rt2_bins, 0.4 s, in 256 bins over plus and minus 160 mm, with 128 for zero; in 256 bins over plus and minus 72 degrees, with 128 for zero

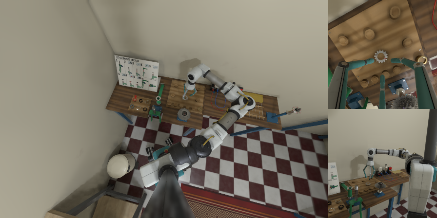R 473 -425 868, -1 1 -100, -100 3 1, 60, tips 0 -36 199, 31 18 200, -31 18 200. Base. Camera 107 -33 1782, 33 -14 -93, -41 -91 0

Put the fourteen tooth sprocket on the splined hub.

0 131 127 93 128 128 148 168 128 128 128 128 128 128 128 128 128 128 128 128
